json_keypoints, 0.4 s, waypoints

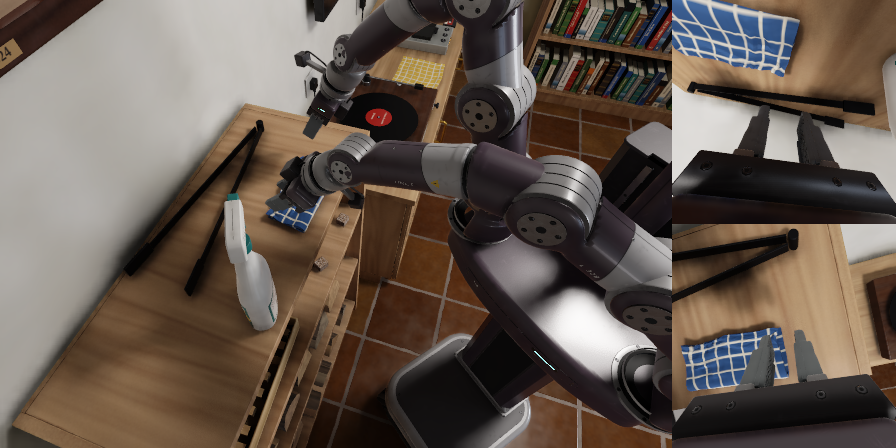R 221 -571 402, 25 -34 -91, -81 -58 -1, 28. L 383 -419 421, 36 -58 -73, 82 57 -5, 37. Camera 553 68 1032, -30 -50 -82, -85 53 -1
{"right": {"points": [191.2, -530.7, 510.6, 240.5, -557.5, 401.9, 201.7, -585.1, 401.6]}, "left": {"points": [339.7, -350.0, 508.9, 405.9, -403.0, 419.4, 359.6, -435.5, 422.3]}}

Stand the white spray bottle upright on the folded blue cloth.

{"right": {"points": [143.3, -544.1, 519.6, 192.3, -571.0, 410.9, 153.5, -598.6, 410.6]}, "left": {"points": [344.3, -269.9, 521.0, 420.5, -333.4, 447.0, 370.1, -368.0, 450.0]}}
